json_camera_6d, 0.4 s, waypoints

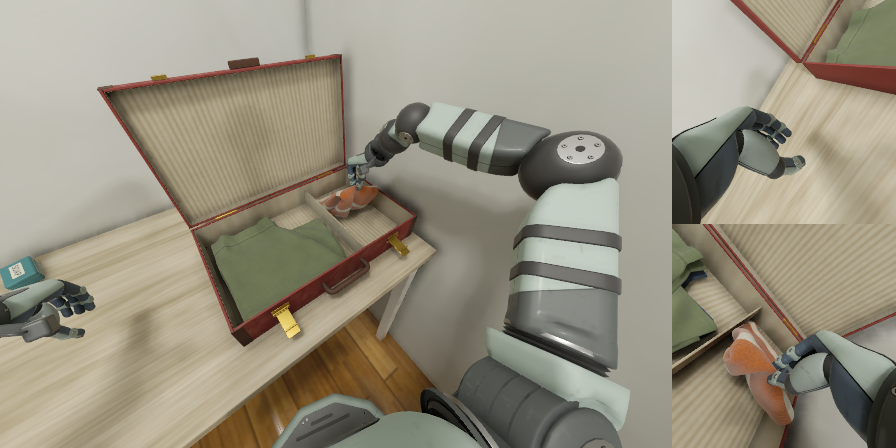R 57 -114 653, -1 70 71, -60 -58 56, 2, tips 11 28 105, 19 42 105, 3 43 107, -11 38 102. L -407 152 357, -1 70 72, 42 65 -63, 30, tips 13 -18 104, 18 -61 105, 3 -61 105, -11 -61 103. Base. Head -20 46. Camera 527, 0 -70 -72
{"right": {"position": [0.057, -0.114, 0.653], "rotation": [-0.803, 0.418, -0.424, -0.595, -0.579, 0.557], "gripper": 0.002, "thumb": [0.011, 0.028, 0.105], "index": [0.019, 0.042, 0.105], "middle": [0.003, 0.043, 0.107], "ring": [-0.011, 0.038, 0.102]}, "left": {"position": [-0.407, 0.152, 0.357], "rotation": [0.906, -0.300, 0.298, 0.423, 0.651, -0.630], "gripper": 0.030, "thumb": [0.013, -0.018, 0.104], "index": [0.018, -0.061, 0.105], "middle": [0.003, -0.061, 0.105], "ring": [-0.011, -0.061, 0.103]}, "base": [0.000, 0.000, 0.000], "head": [-0.349, 0.799]}

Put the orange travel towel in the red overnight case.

{"right": {"position": [0.091, -0.050, 0.653], "rotation": [-0.799, 0.424, -0.425, -0.593, -0.444, 0.672], "gripper": 0.000, "thumb": [0.018, 0.069, 0.081], "index": [0.014, 0.016, 0.090], "middle": [0.004, 0.028, 0.098], "ring": [-0.011, 0.038, 0.102]}, "left": {"position": [-0.407, 0.152, 0.357], "rotation": [0.906, -0.301, 0.298, 0.423, 0.651, -0.630], "gripper": 0.030, "thumb": [0.013, -0.018, 0.104], "index": [0.017, -0.062, 0.105], "middle": [0.003, -0.061, 0.105], "ring": [-0.011, -0.061, 0.103]}, "base": [0.000, 0.000, 0.000], "head": [-0.348, 0.799]}
